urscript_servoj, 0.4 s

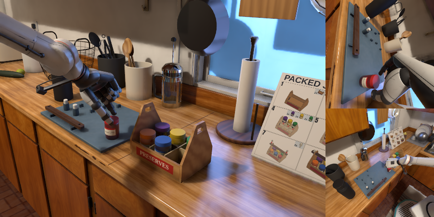R joints -13 4 120 43 20 -109, 631 172 100, 45 -22 -87, 42 91 0, 38, tips 21 26 177, 21 108 178, 9 62 106, -14 57 94, -30 55 85. Torso joints 503. Base. Camera 392 -695 495, 42 82 -38, 89 -45 2
servoj([-0.2310, 0.0675, 2.0910, 0.7582, 0.3498, -1.9022])
rq_move(185)
set_thumb([0.021, 0.026, 0.177])
set_index([0.021, 0.108, 0.178])
set_middle([0.009, 0.062, 0.106])
set_ring([-0.014, 0.057, 0.094])
set_little([-0.030, 0.055, 0.085])
set_torso([0.503])
set_base([0.000, 0.000, 0.0000])

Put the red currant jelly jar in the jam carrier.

servoj([-0.2338, 0.0821, 2.1114, 0.8755, 0.3125, -2.0074])
set_ring([-0.014, 0.058, 0.093])
